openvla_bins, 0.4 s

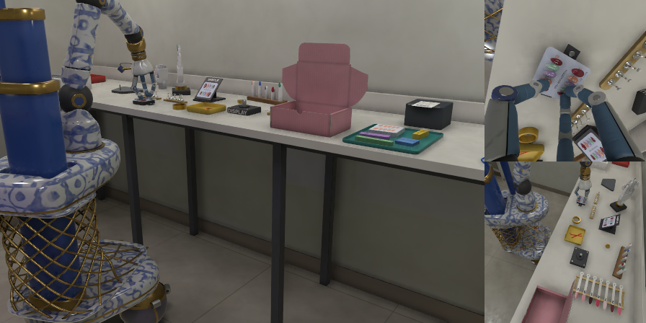R -399 -285 1942, 13 89 44, 60 -42 68, 19, tips 0 -36 144, 8 4 147, -7 4 147. Base. Camera 1153, -1 -95 -30

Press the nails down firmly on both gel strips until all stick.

128 125 127 128 128 128 32 128 132 130 128 128 128 128 128 128 128 128 128
